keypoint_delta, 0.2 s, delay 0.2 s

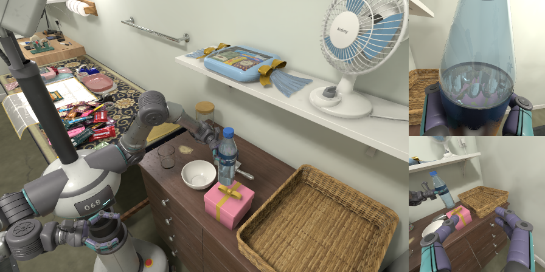R -207 492 275, 97 14 21, 19 14 -97, 48, tips 0 -30 96, 8 29 97, -8 29 97. L 81 520 530, 54 0 -84, -84 0 -54, 37, tips 0 25 94, 8 -23 96, -8 -23 96. Camera 807, 0 63 78, 100 0 0

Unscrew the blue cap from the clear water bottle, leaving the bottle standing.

R500500500500501496499499505t500499500i500500499m500500499 L455503438434498489419499447t500470488i500528489m500529489
